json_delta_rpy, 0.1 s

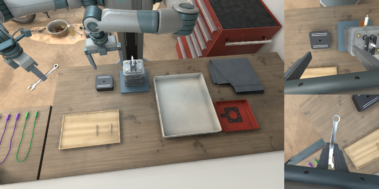R 544 -464 229, -1 1 -100, 67 74 0, 13. L 492 -150 211, 0 1 -100, -7 100 1, 128. Base. Camera 973 -44 813, -43 7 -90, 12 99 2

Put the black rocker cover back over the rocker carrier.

{"right": {"position": {"x": 1.7, "y": -9.7, "z": -1.2}, "rotation": {"roll": 0.0, "pitch": -0.1, "yaw": 3.3}, "grip": 0.00}, "left": {"position": {"x": -0.9, "y": -9.7, "z": -25.4}, "rotation": {"roll": 0.0, "pitch": 0.3, "yaw": -0.9}}}
